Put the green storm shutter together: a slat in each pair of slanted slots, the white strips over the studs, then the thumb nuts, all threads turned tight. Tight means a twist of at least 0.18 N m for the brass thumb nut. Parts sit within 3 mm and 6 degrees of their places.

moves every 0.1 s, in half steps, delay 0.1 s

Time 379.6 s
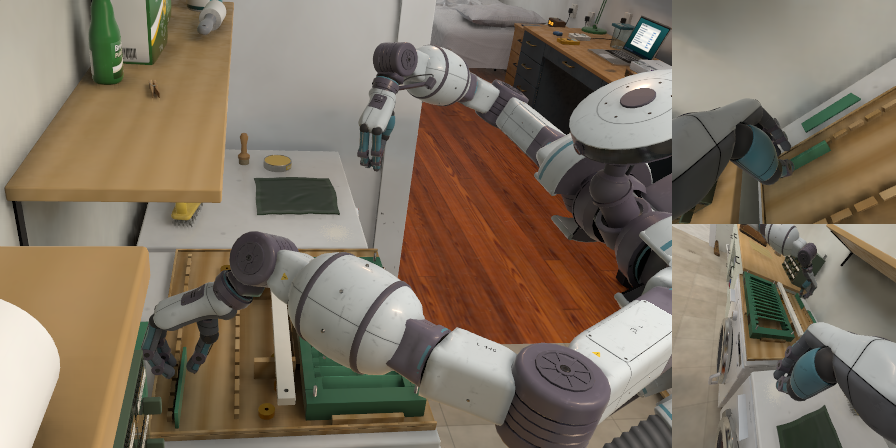C529 R535660622500600500454500411000t522551653i533564654m509563654e629646707 L450687465492600499599508512016t522460653i530424654m506423655e578643404

hold
hold
hold
L500508502
L500518502e500500500
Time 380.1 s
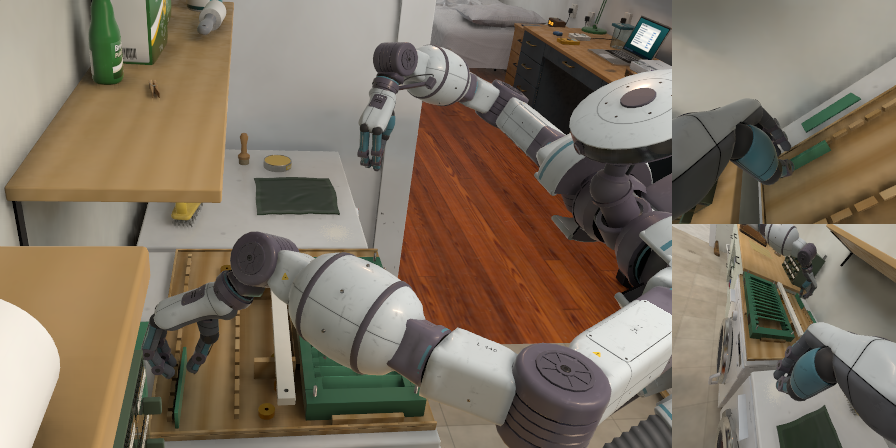C529 R535660622500600500454500411000t522551653i533564654m509563654e629646707 L450687465491600499599509512016t522460653i530424654m506423655e578643404

L500528500
L500530500
L500522500
hold
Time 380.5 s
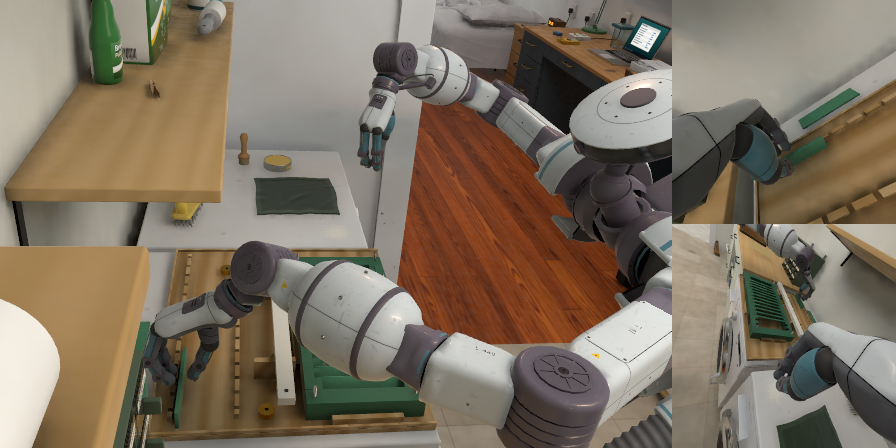C529 R535660622500600500454500411000t522551653i533564654m509563654e629646707 L450692465491600499599509512016t522460653i530424654m506423655e578645404

hold
hold
Lt500499500i500501500m500502500
Lt500495500i500504500m500505500
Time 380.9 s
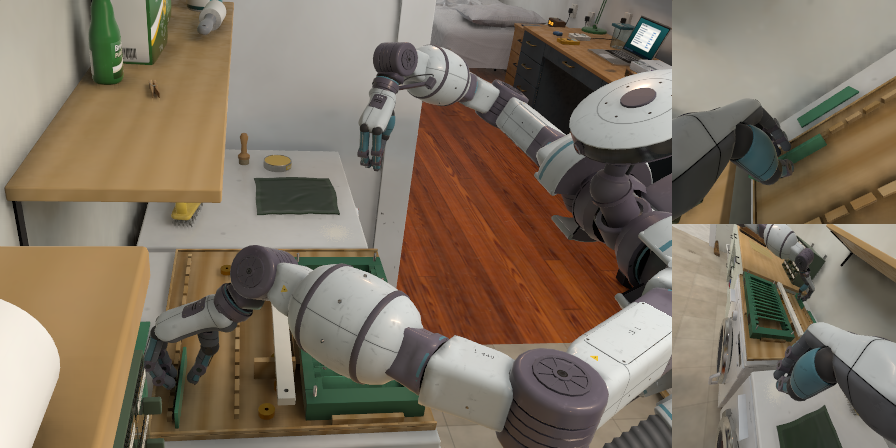C529 R535660622500600500454500411000t522551653i533564654m509563654e629646707 L450693465491600499599509512016t522460653i530424654m506423655e578645404

hold
Lt500496500i500504500m500505500
Lt500496500i500504500m500505500
Lt500496500i500504500m500505500
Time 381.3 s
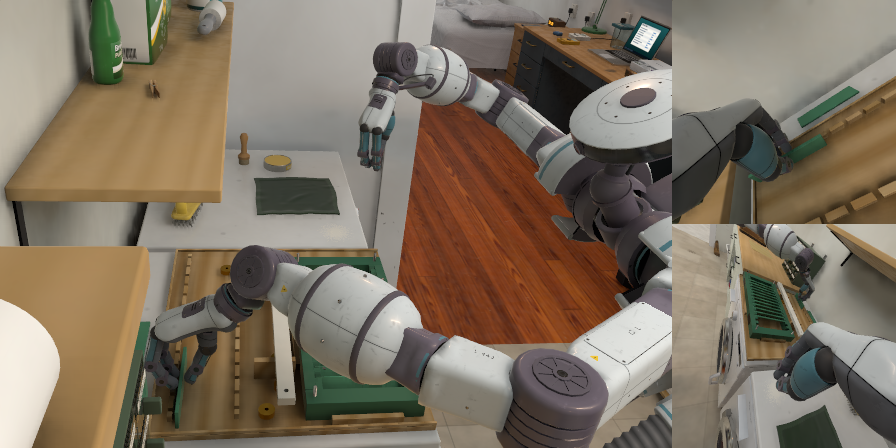C529 R535660622500600500454500411000t522551653i533564654m509563654e629646707 L450693465491600499599509512006t522456653i530428654m506429655e578645404

Lt500496500i500504500m500505500
Lt500501500i500505500m500500499
Lt500494498i500503499m500503498
Lt501484495i499507497m500505497
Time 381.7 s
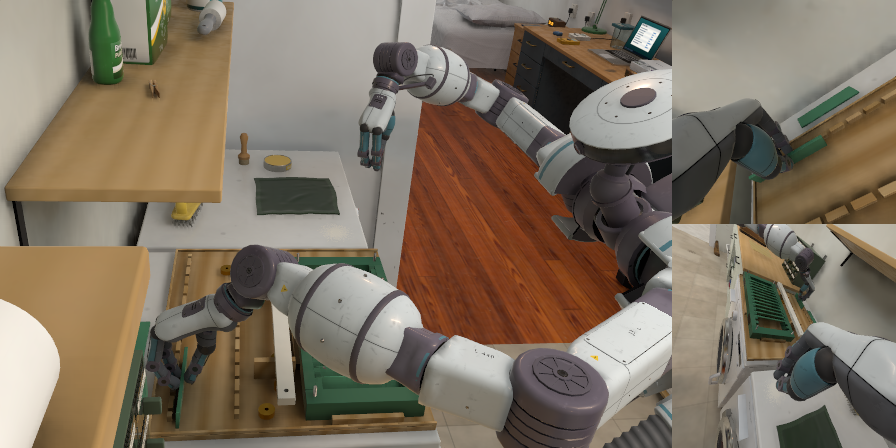C529 R535660622500600500454500411000t522551653i533564654m509563654e629646707 L450692465491600499599509512004t522456654i530432655m506431655e578645404

Lt502475491i499512494m500508497
Lt503475490i499514494m500508496
Li499515494m501509496
hold
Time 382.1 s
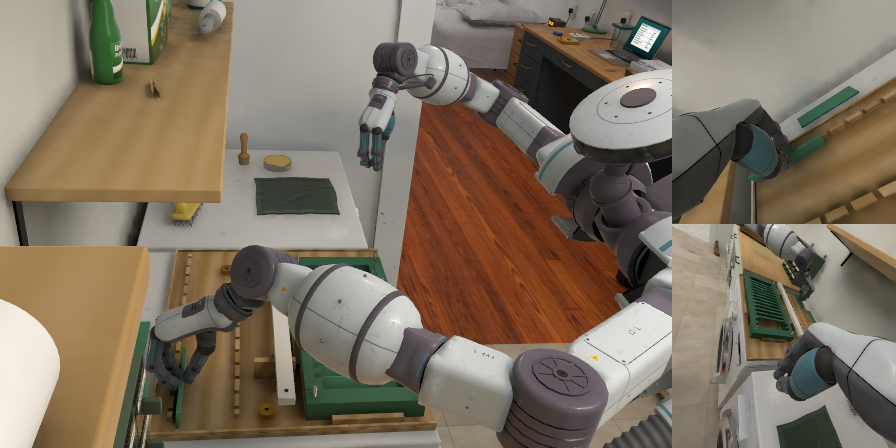C529 R535660622500600500454500411000t522551653i533564654m509563654e629646707 L450693465491600499599509512000t521452653i530432654m506432654e578645404

L500496500
L500472500m500509496
L502446502500502500500
L507424509498504498500e500464504
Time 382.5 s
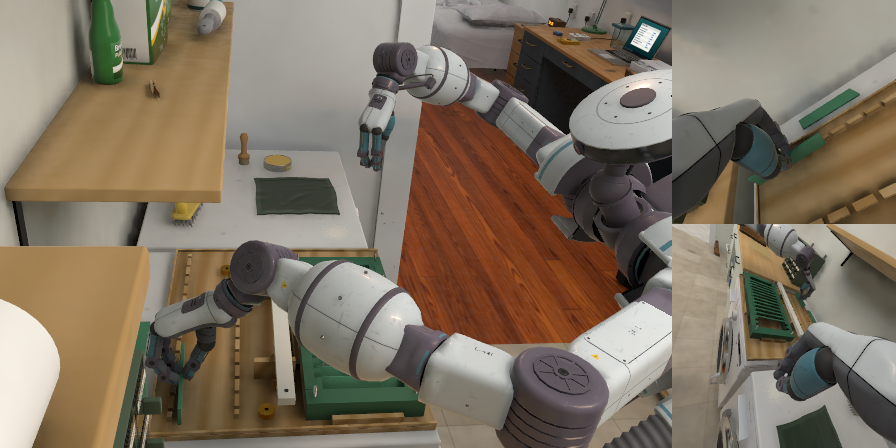C529 R535660622500600500454500411000t522551653i533564654m509563654e629646707 L450689465491600499599509511000t522452653i529432654m506432654e578645404

L515422522496508498500e497458508
L531446546495518493500e497470508
L544478566491530489500e495482509
L551500575490534487500e493488511
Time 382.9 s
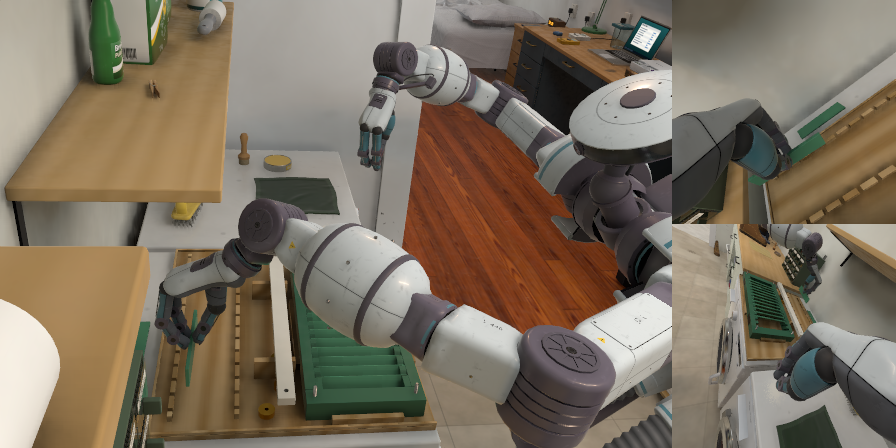C529 R535660622500600500454500411000t522551653i533564654m509563654e629647707 L456675472494600497600506501000t522452653i529432654m506432654e577637405

L551498579491534489500e490488513
L555500581491534489500e488488517
L557500581490534487500
L555498581492534487500
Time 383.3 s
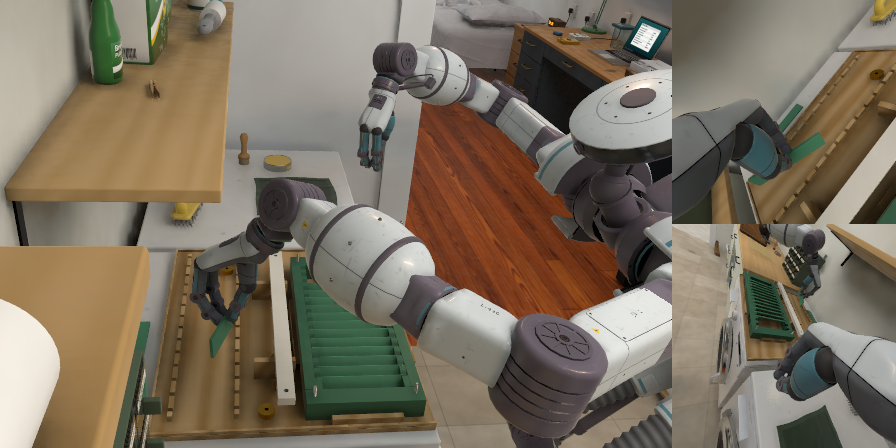C529 R535660622500600500454500411000t522551653i533564654m509563654e629647707 L467675489501599489597497475000t522452653i529432654m506432654e575635408

L555504581492534487500
L553500581492536487500e476488533
L555498581490536487500t502477491i500516493m501508497e475482537
L557498581490534487500e473488541
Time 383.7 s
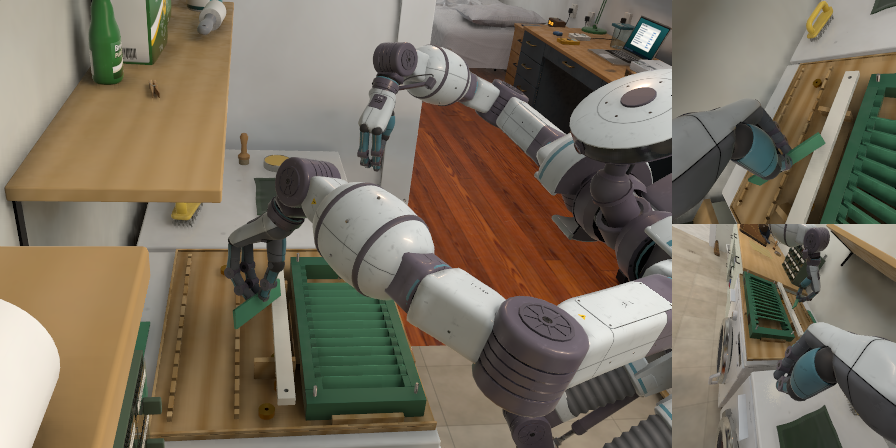C529 R535660622500600500454500411000t522551653i533564654m509563654e629646707 L480676506506598481586485451000t522452653i529432654m506432654e571633414

L556496583492534487500e472486545
L555500581492534487500
L555498579491534489500
L557504579492534487500
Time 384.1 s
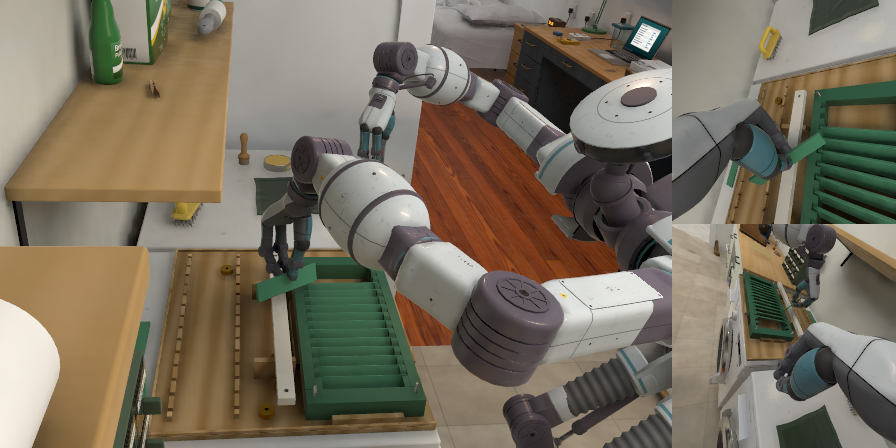C529 R535660622500600500454500411000t522551653i533564654m509563654e629646707 L492675523508595471569474432000t521452653i528432654m506432655e565630423

L555500581492532487500
L555500581490532487500e470488565
L557498581489534489500e471486569
L557500581491534489500e474492567
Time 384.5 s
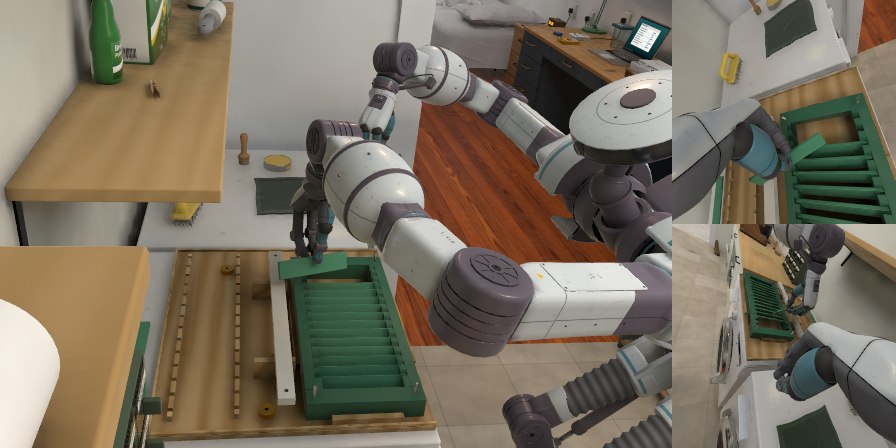C529 R535660622500600500454500411000t522551653i533564654m509563654e629647707 L505675540508592462547463420000t521452653i528432654m506432655e559628435

L553502577492534487500e476496568
L545518560492532487500e479504560
L533530542491530489500e482516548
L520538519493524491500e486524531
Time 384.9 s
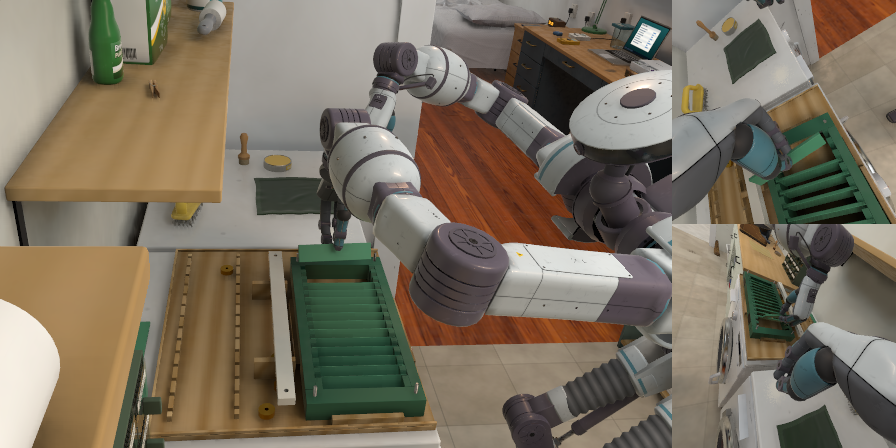C529 R535660622500600500454500411000t522551653i533564654m509563654e629647707 L515677555505589454522454414000t521452653i528432654m506432655e554627450

L508538501495518493500e492522513
L502524496498510496500
hold
hold
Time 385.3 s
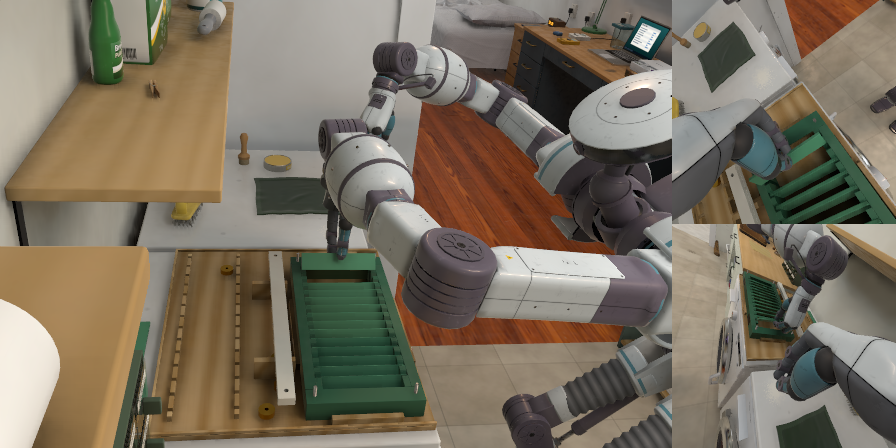C529 R535660622500600500454500411000t522551653i533564654m509563654e629647707 L517683556503587451510451413000t521452653i528432654m506432655e552631454

hold
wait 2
L500502500498504502500
L502502502498508502500
L502502504498508502500t501477491
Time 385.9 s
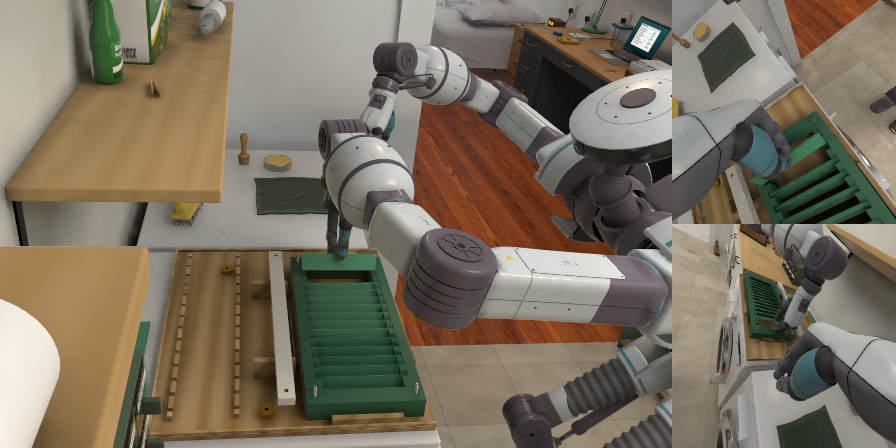C529 R535660622500600500454500411000t522551653i533564654m509563654e629647707 L517684556502587451509451414000t521452653i528432654m506432655e552632454

L502502504498508502500
L502506498
L501508494
L503508494
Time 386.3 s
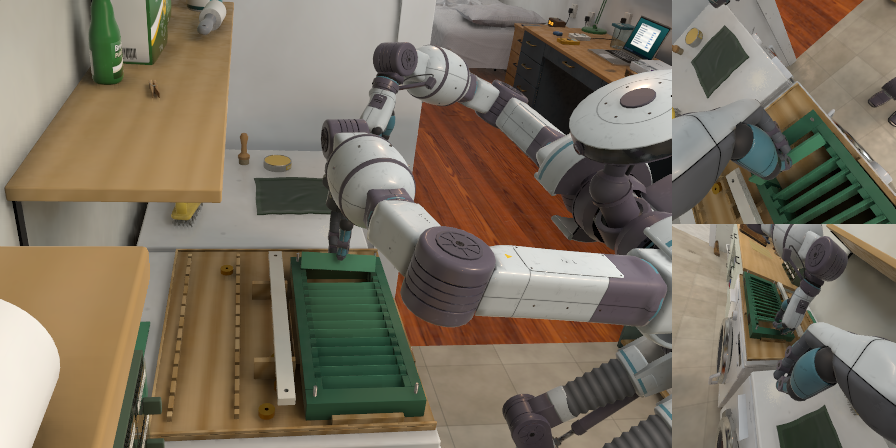C529 R535660622500600500454500411000t522551653i533564654m509563654e629647707 L517684556498586449505449414000t521452653i528432654m506432655e551632455

L504506497
L503508494500498496500
L499510492501496494500
L497510492501496494500
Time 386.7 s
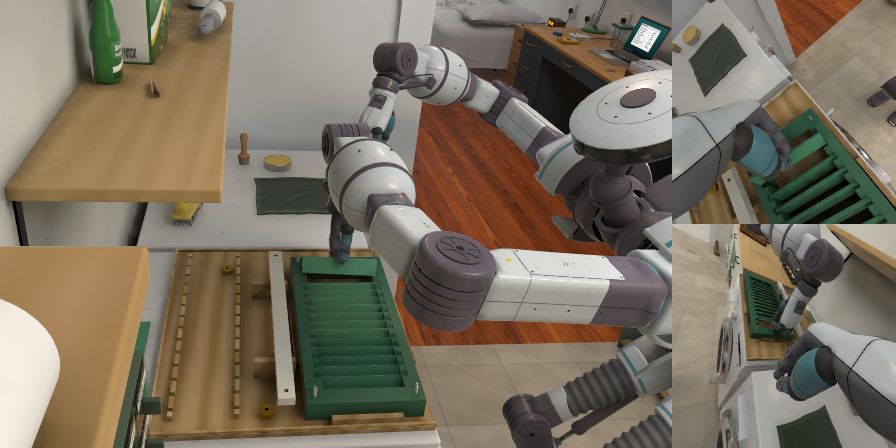C529 R535660622500600500454500411000t522551653i533564654m509563654e629647707 L518686555500586449505450414000t521452653i528432654m506432655e551633454

L497506494
L498502498500498498500
hold
hold
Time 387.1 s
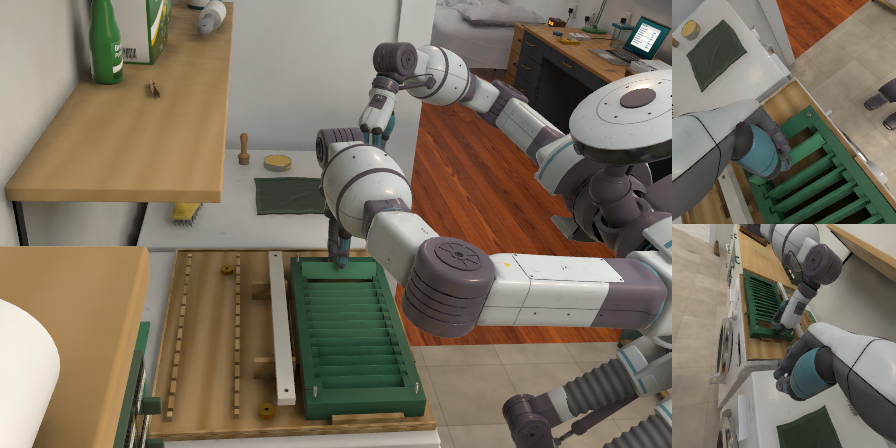C529 R535660622500600500454500411000t522551653i533564654m509563654e629647707 L518687554503586450506450414000t521452653i528432654m506432655e551635453

hold
Lt501483494i501512495m500507497
Lt500494498i500504498m500502499
Lt500501500i499500500m500499500
Li499499500
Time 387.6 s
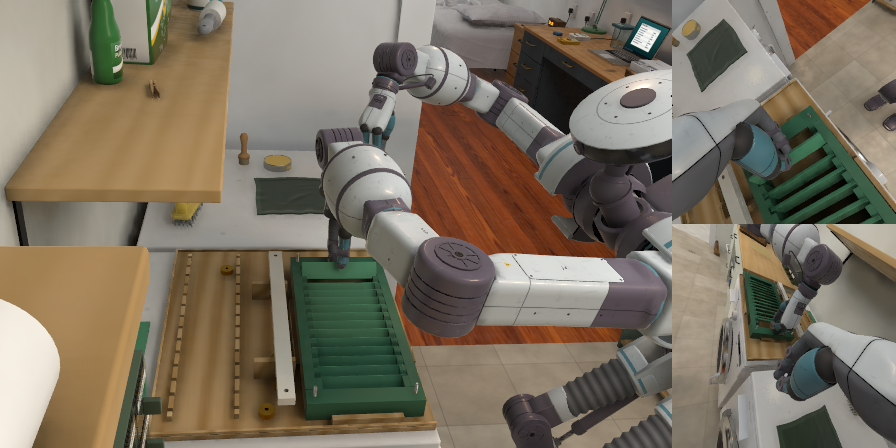C529 R535660622500600500454500411000t522551653i533564654m509563654e629647707 L518687554503586450506450414001t521453653i529432654m506432655e551635453

Lm500499500
Lt500500499i500499500m500499500
Lt500502500i500497500m500497500
Lt500506500i501493500m500492500
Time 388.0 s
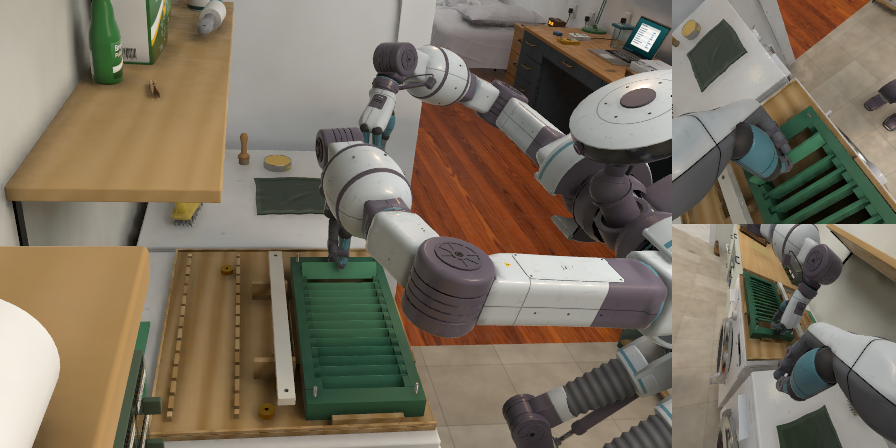C529 R535660622500600500454500411000t522551653i533564654m509563654e629647707 L518687554503586450506450414004t521455653i528430654m506430655e551635453

Lt500507500m500494499
Lt501504500i501497500
L500496502
L498480514
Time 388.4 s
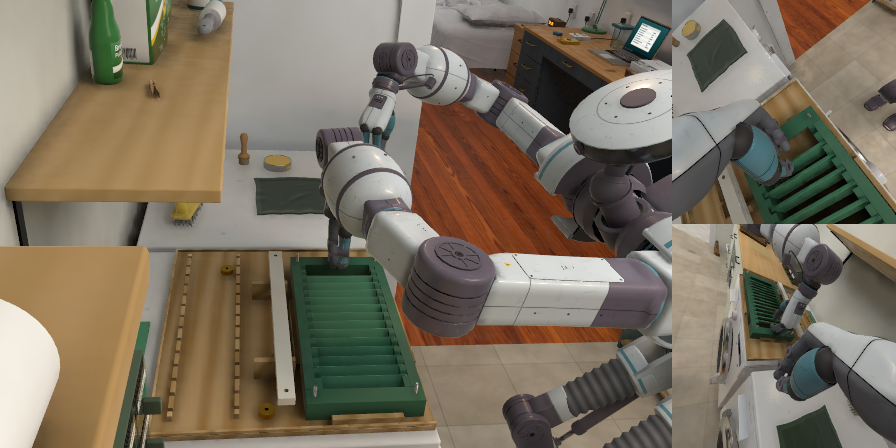C529 R535660622500600500454500411000t522551653i533564654m509563654e629647707 L518687554503586450506450414016t521461653i529423654m506425654e551635453

L496464520i501500500e500476516
L493462491504492502500e508474487
L488468450507482507500
L482480413511476507500
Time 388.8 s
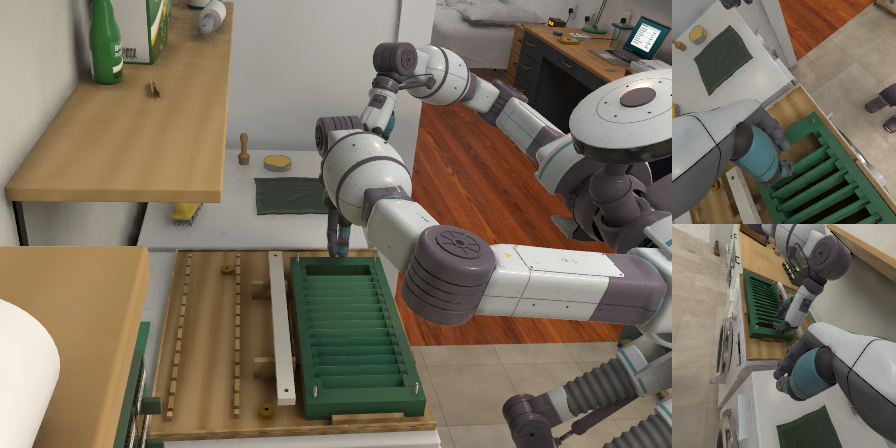C529 R535660623500600500454500411000t522551653i533564654m509563654e629646707 L517681555504587451508451413016t521461653i530424654m506424654e552631454

L474486396513474508500
L460492396513472508500e540506404
R500502498 L445496407511470507500e538504420
R500506480500502500500 L429496421511470507500e529512441
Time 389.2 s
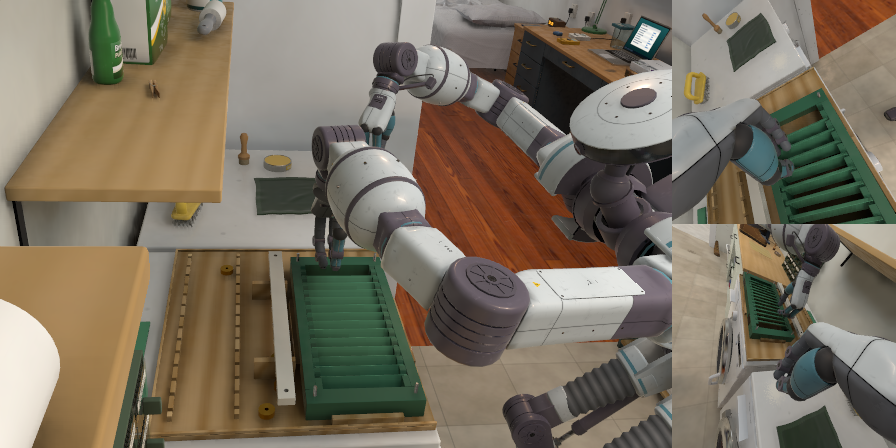C529 R535660622500600500454500411000t522551653i533564654m509563654e629646707 L511678535507591460528460413016t521461653i530424654m506424654e559632433

R501510456 L418500432511472509500e519514462
R502514430500504500500 L409502437511474509500e513514473
R503518410500506500500 L407502438511474509500e511514479
R504520400500506500500 L407500440511472509500e508510485
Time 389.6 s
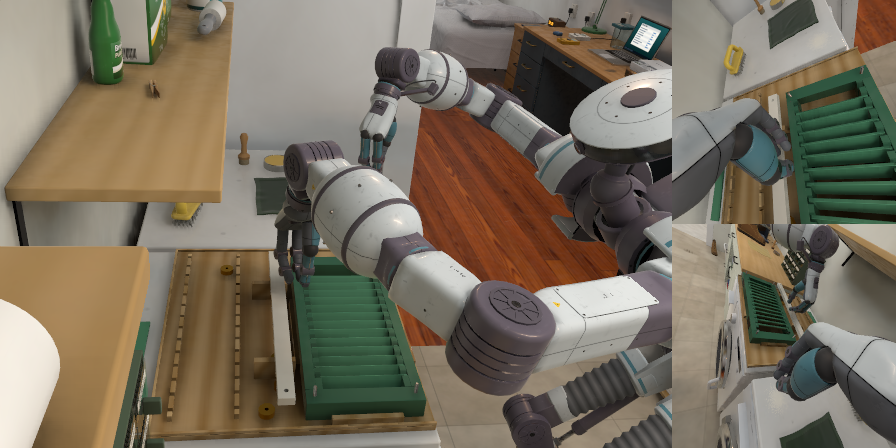C529 R535662613500600500452500412000t522551653i533564654m509563654e624650706 L494678520510595470548469418016t521461653i530424654m506424654e564635423

R506522398500506500500 L406502442511472509500e503510492
R506522400500508500500 L406502442509474509500e500510498
R504522400500508500500 L408502443509474509500e498510502
R504520398498506500500 L408502443511474511500e496512503
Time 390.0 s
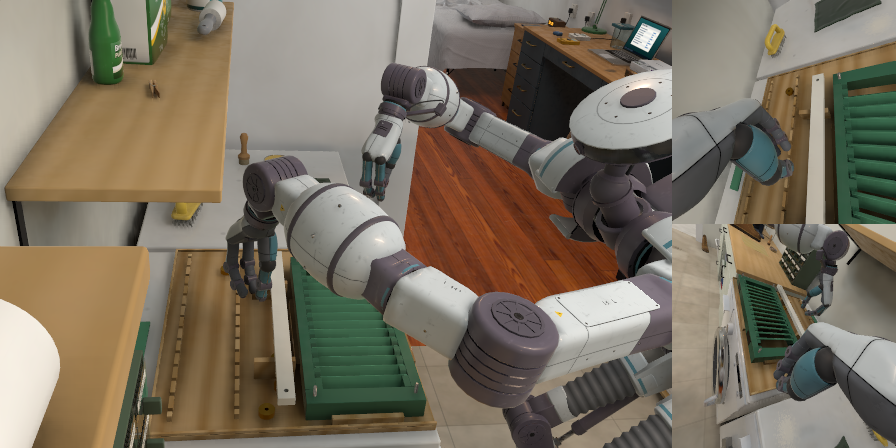C529 R537666591500600500447500415000t522551653i533564654m509563654e605659700 L474678507510598480566479428016t521461653i530424654m506424654e565637421

R507520396498506500500 L406502442511474511500e495514505
R504520398500506502500 L408502443511472511500e491510511
R504522398500506502500 L408502444511472511500e488510517
R506522400498506500500 L408502444511472511500e485510522
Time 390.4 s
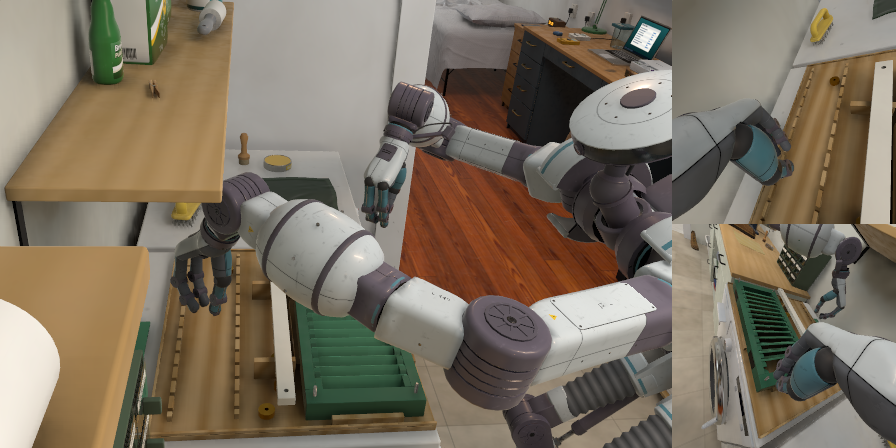C529 R538671568500600500443501418000t522551653i533564654m509563654e584667687 L453678495507599490581489442016t521461653i530424654m506424654e564640423

R507524406498506500500 L412508447511474511500e483512526
R504532430 L429524457507480509500e489516521
R501540456500502502500 L451538470505486507500
R500544480 L473548489502492504500
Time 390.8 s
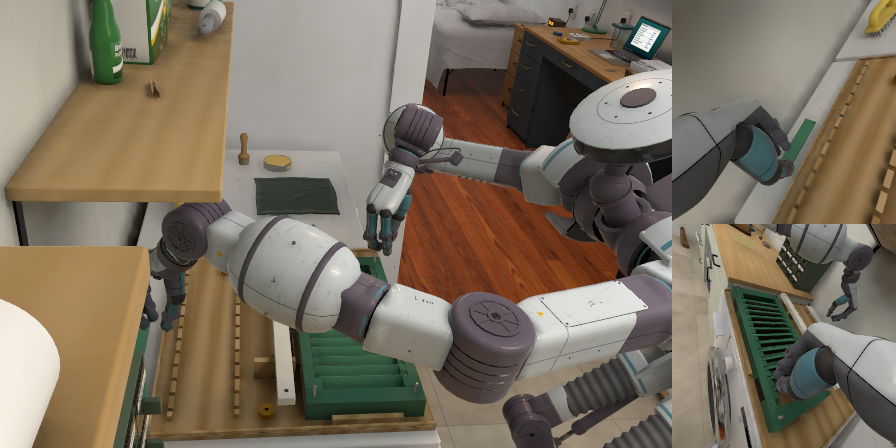C529 R539677549501600500440501420000t522551653i533564654m509563654e568672672 L435680483502600499590498457016t521461653i530424654m506424654e560642429

R501540492 L488544499
R502524498498500500500 L498526502
hold
hold
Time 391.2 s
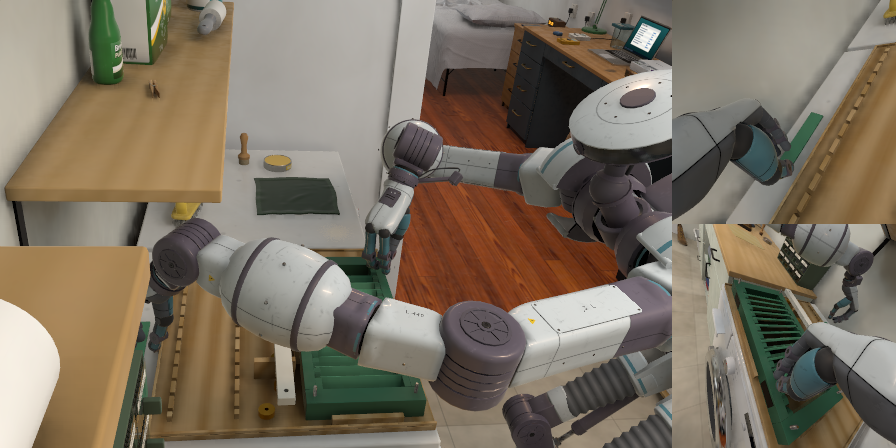C529 R539684546500600500439500421000t522551653i533564654m509563654e568677671 L431689482501600500592499461016t521461653i530424654m506424654e560647430

L500500500
hold
hold
Li500499500
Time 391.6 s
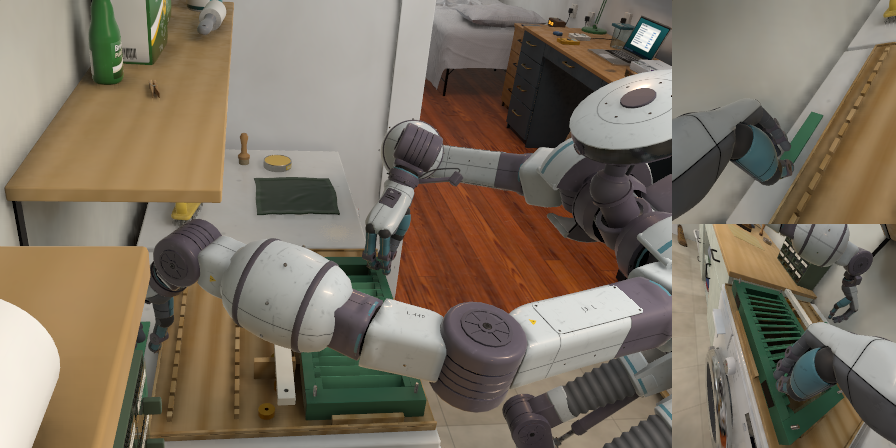C529 R539684546500600500439500421000t522551653i533564654m509563654e569677671 L431689482500600500592500461016t521461653i530424654m506424654e560647429

Lt518495500i501483502m500493503
Lt546474491i503451498m499464507
Lt560452473i506418479m499427499
Lt546435454i506421467m500409479
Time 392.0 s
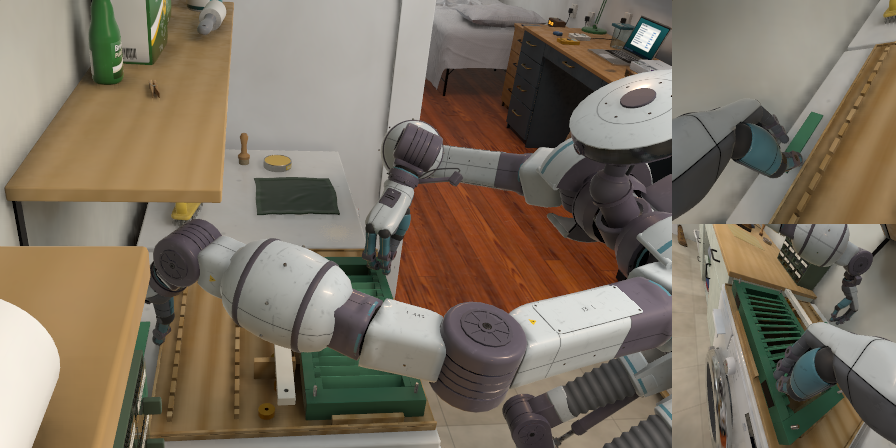C529 R539684546500600500439500421000t522551653i533564654m509563654e569677671 L431689482500600500592500461030t553448651i532392656m505403660e560647429

Lt508433446i504448469m501424466
Lt493456462
Lt488479482i501495495m501489491
Lt493495498i501505505m499504503
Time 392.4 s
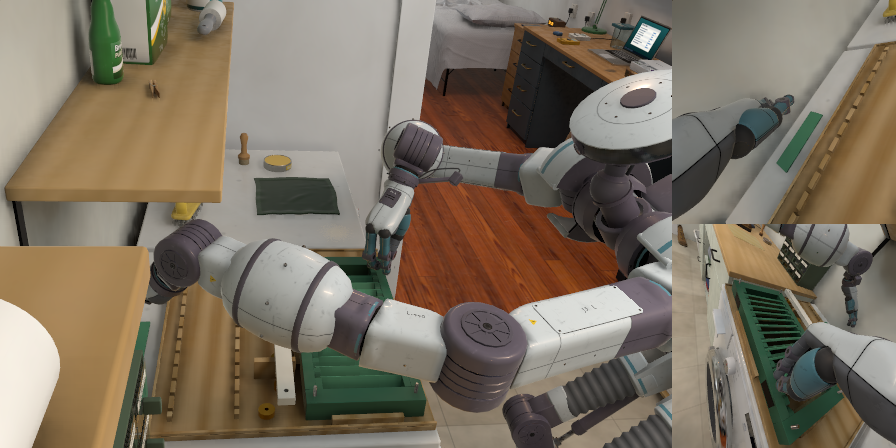C529 R539684546500600500439500421000t522551653i533564654m509563654e569677671 L432689481500600500592499461032t579377595i537325623m508323638e560647429

Lt493508511i502515513m499559520
Lt487517519i502529522m499615493
Lt477525520i503525518m501616446
Lt473521513i502517511m502569428
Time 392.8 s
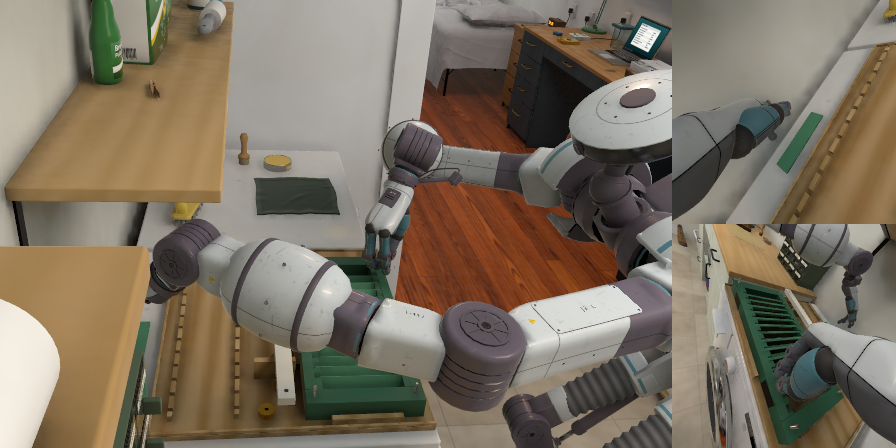C529 R539684546500600500439500421000t522551653i533564654m509563654e569677671 L431689482500600500592500461000t567386608i539346640m506411650e559647430

Lt482513505i501512506
Lt490505501i499509504
Lt499503501m500500492
R500502500 L500504500m500499495
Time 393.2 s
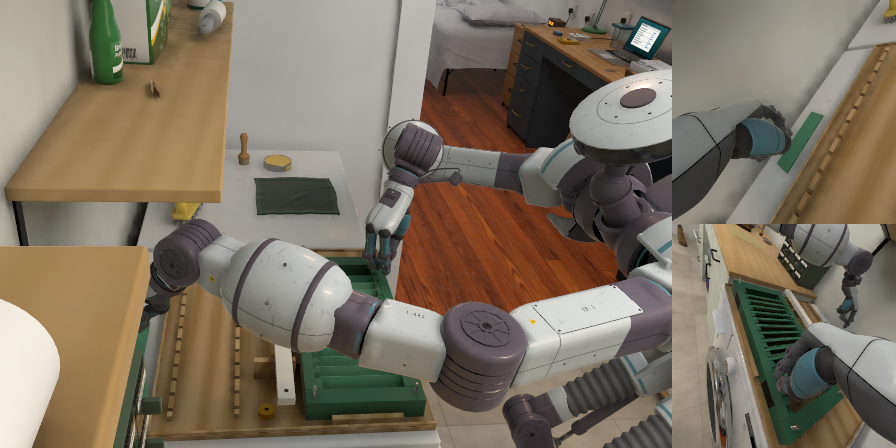C529 R539684546500600500439500421000t522551653i533564654m509563654e569677671 L431689482500600500592500461000t544402616i540362649m508451585e560647429

R502510502 L500522498t500502500i500501500
R502518504 L500540496
R501522506 L500546496
R501520506500502500500 L498542498e502514496
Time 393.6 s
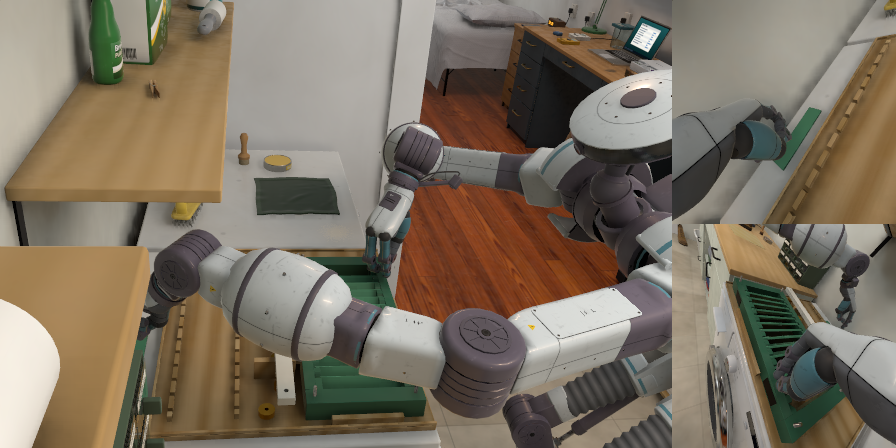C529 R539687546500600500439500421000t522551653i533564654m509563654e570678672 L431695481500600500592500461000t544404617i540364649m508450580e560650429

R502512504 L500532500
L500522502
L500512500
hold
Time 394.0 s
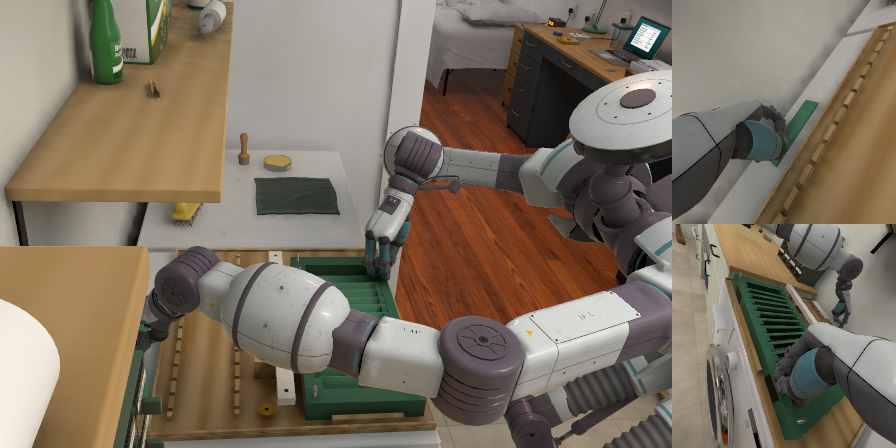C529 R539689547500600500438500421000t522551653i533564654m509563654e571679673 L431701481500600500592500461000t544404617i540364649m508450580e560653428

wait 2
R500502500
R500506500
R500510500
R500512500
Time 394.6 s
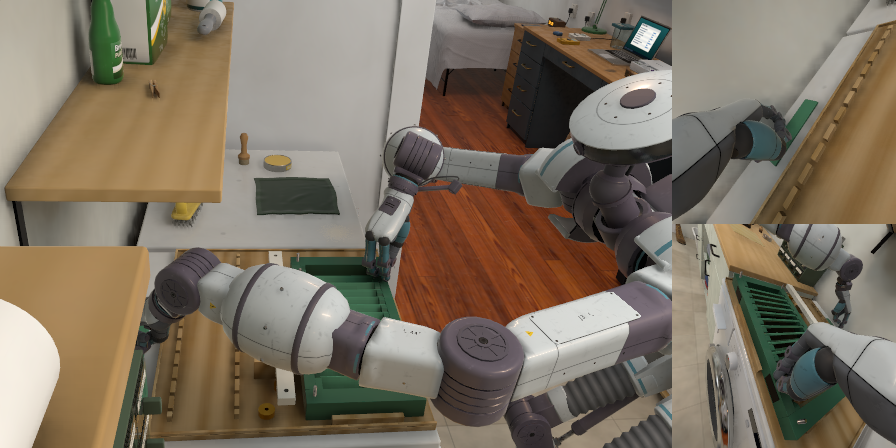C529 R539690547500600500439500421000t522551653i533564654m509563654e571679673 L431701481500600500592500461000t544404617i540364649m508450580e560653428

R500514500t501506498i499497499m500498499
Rt501510497i499495498m500496498
hold
hold
Rm499496498
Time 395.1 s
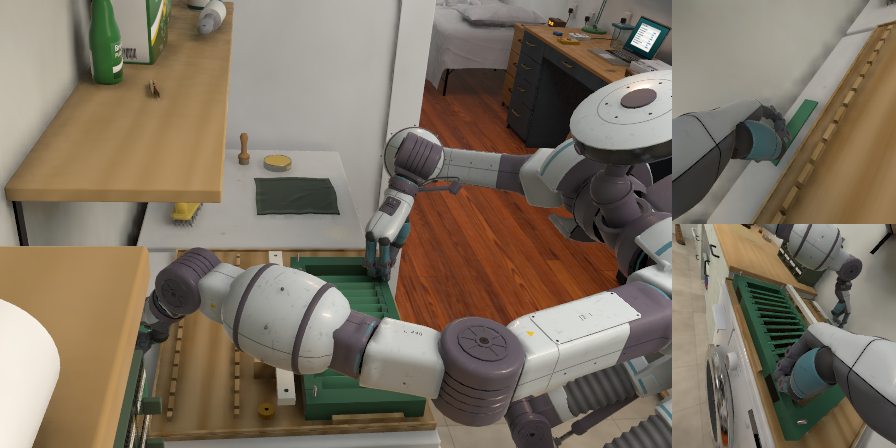C529 R539690547500600499438499421000t522552652i533563654m509563654e572679673 L431701481500600500592500461000t544404617i540364649m508450580e560653428

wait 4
L500504500
hold
Rt501509497 L498504500
L498504502
hold
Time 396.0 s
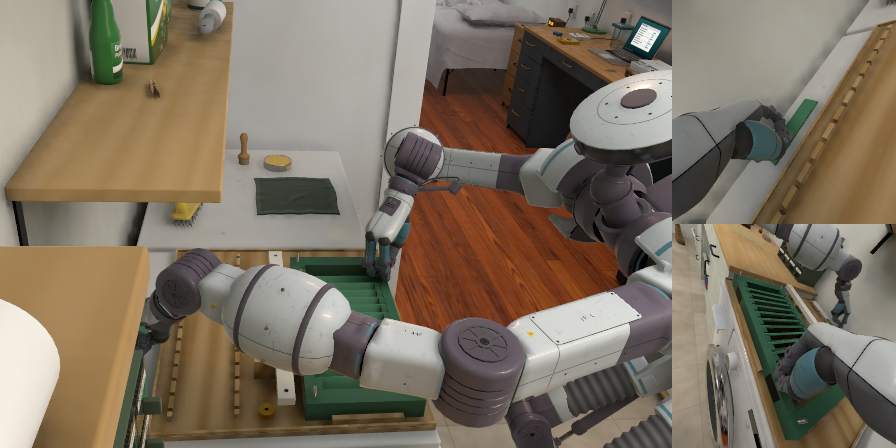C529 R539690547500600499438499421000t522552652i533563654m509563654e572679673 L431702481500600500592500461000t544404617i540364649m508450580e560653428

L498504500
hold
hold
hold
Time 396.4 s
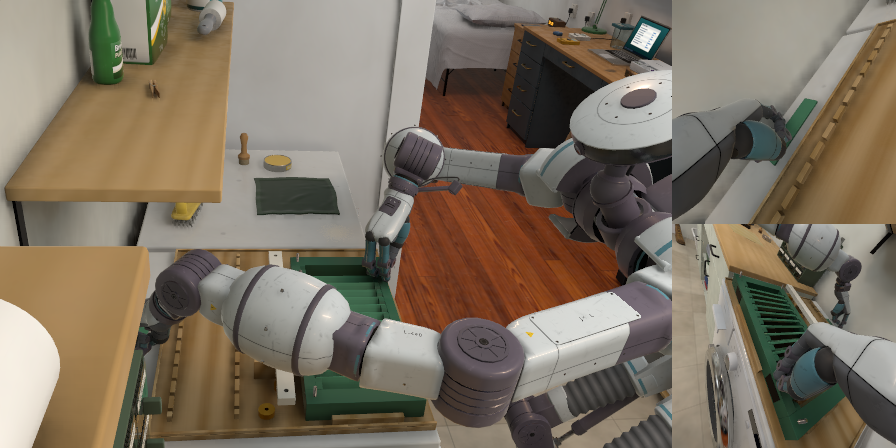C529 R539690547500600499438499421000t522552652i533563654m509563654e572679673 L431702481500600500592500461000t544404617i540364649m508450580e560653428

hold
L500504500
L500506500
L498506500
L498506502
L498506502
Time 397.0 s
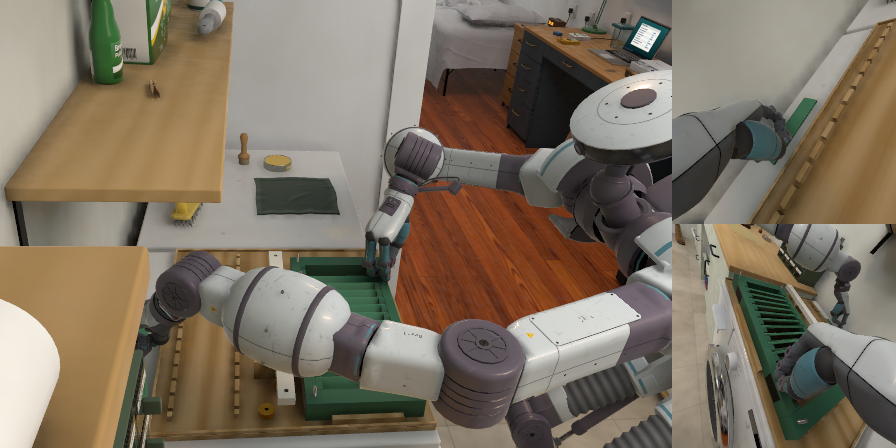C529 R539690547500600499438499421000t522552652i533563654m509563654e572679673 L431703481500600500592500461000t544404617i540364649m508450580e560654428

L498506500
L498506500500500500500
hold
hold
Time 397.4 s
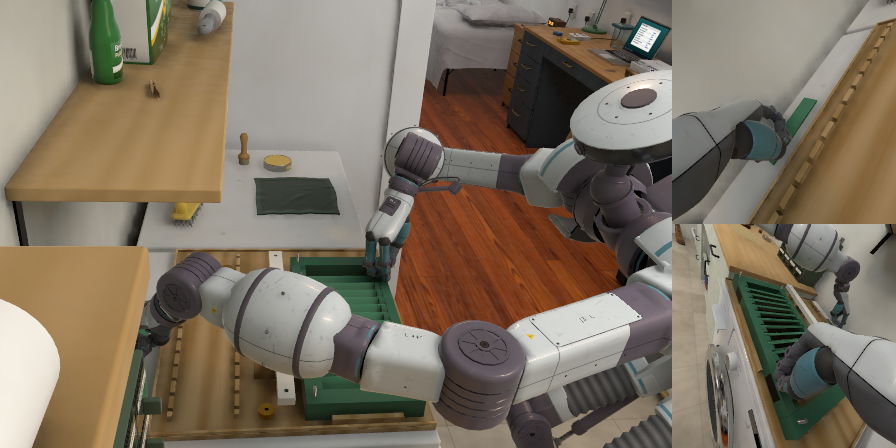C529 R540690547500600499438499421000t522552652i533563654m509563654e572679673 L431703481499600500592501461000t544404617i540364649m508450580e560654428

L498500500
L500500502
L504500502i500500501
L510500503500500498500
L512500501
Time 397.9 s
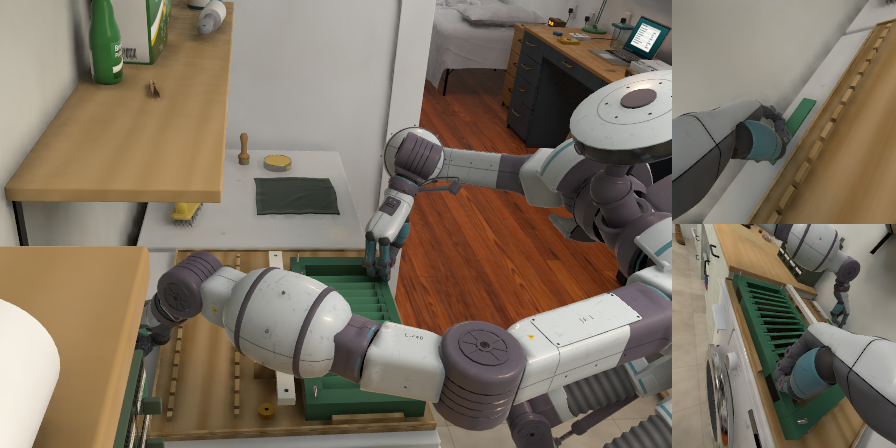C529 R539690547500600499438499421000t522552652i533563654m509563654e572679673 L432703481499600500592500461000t544404617i540363649m508450580e561654427

L514502502i501500500
L514504500i501501500
L514504500
L514502502i500501500
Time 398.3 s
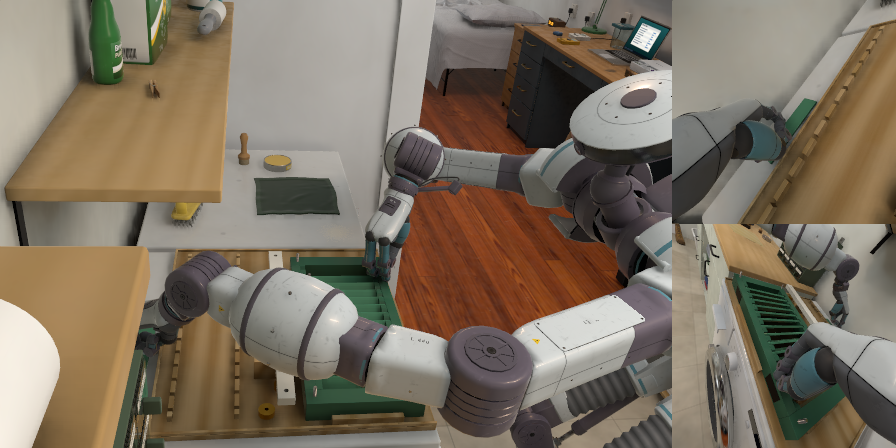C529 R539690547500600499438499421000t522552652i533563654m509563654e572679673 L435703481500600500592500461000t544404617i541363650m508450580e562654424

L512502503
L508504501
L508506501
L508506501
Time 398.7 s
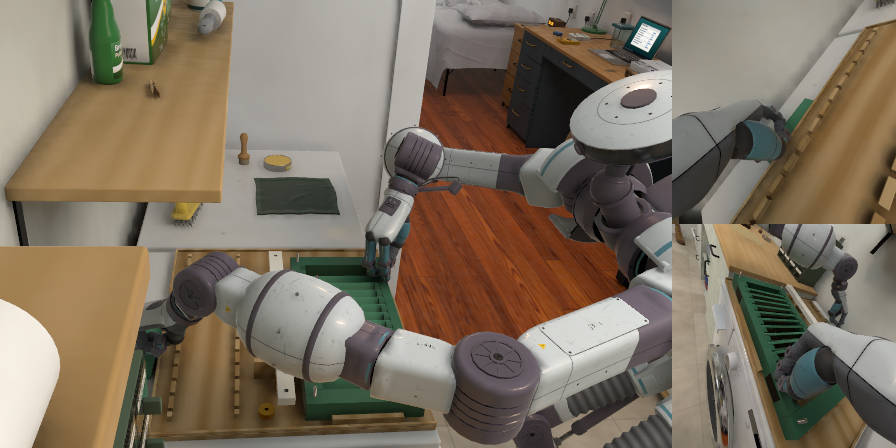C529 R539690547500600499438499421000t522552652i533563654m509563654e572679673 L438703482500600500592500461000t544404617i541363649m508450580e564654422

L506504501
L506504501i500502501
L506506501i500503501
L504510500i500504501
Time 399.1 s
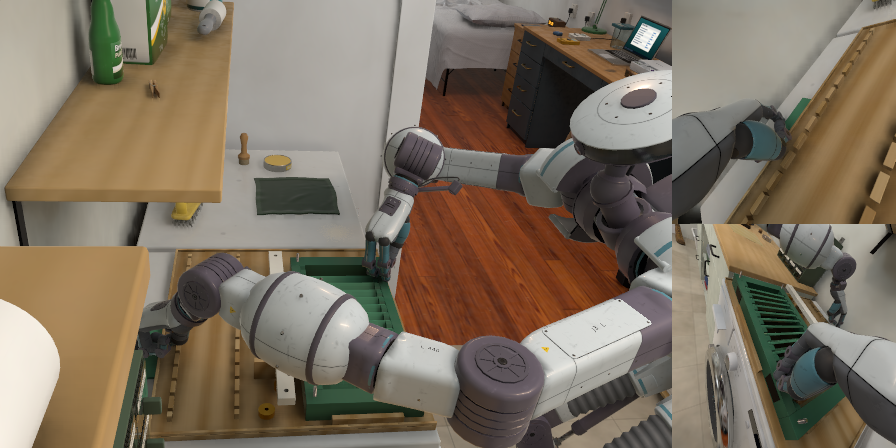C529 R539690547500600499438499421000t522552652i533563654m509563654e572679673 L440703482500600500592500461000t544404617i540362649m508450580e565655420

L502514500498500498500
L500518500i500506502
L500520500i501507503
L500520500
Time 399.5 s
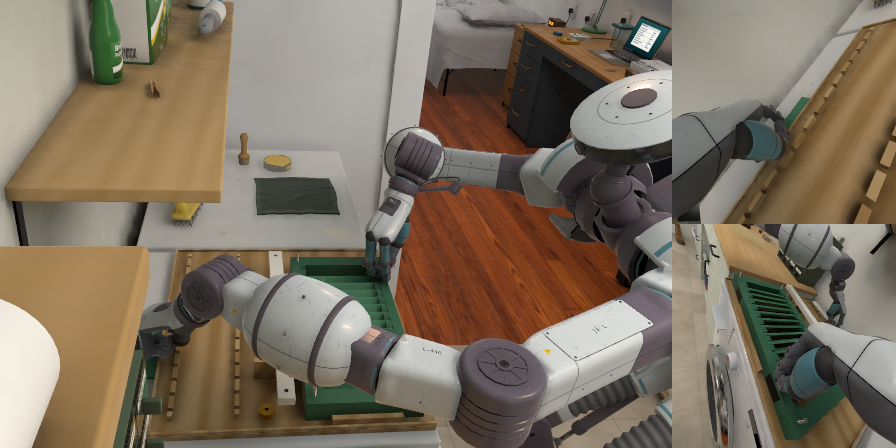C529 R540690547500600499438499421000t522552652i533563654m509563654e572679673 L440704482499600501592501462000t544404617i540360648m508450580e565655419

Li501508503
Li501509504
Li501510504
Li501511504
hold
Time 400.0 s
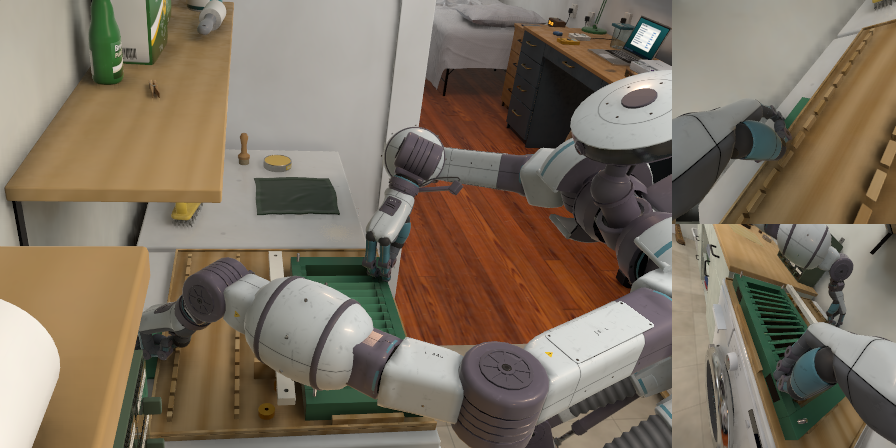C529 R540690547500600499438499421000t522552652i533563654m509563654e572679673 L440704482498600502592503462000t544404617i540361648m508450580e566656419

Li500512504
L502522500
L502526500i500512504
L502528500i501513504
L502526500e493494511
L502518500i501514505
